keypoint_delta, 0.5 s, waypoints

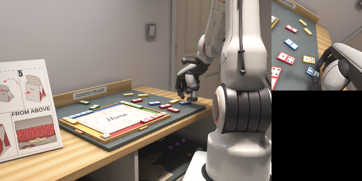R 224 341 1161, 0 100 1, -37 -1 93, 17, tips 24 40 155, 24 94 156, 9 62 105, -14 57 94, -31 55 84. Base. Camera 372, 0 24 97, 100 2 0

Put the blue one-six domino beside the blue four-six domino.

R498500499501501497498500505t500500500i500500500m500500500r500500500l501500500
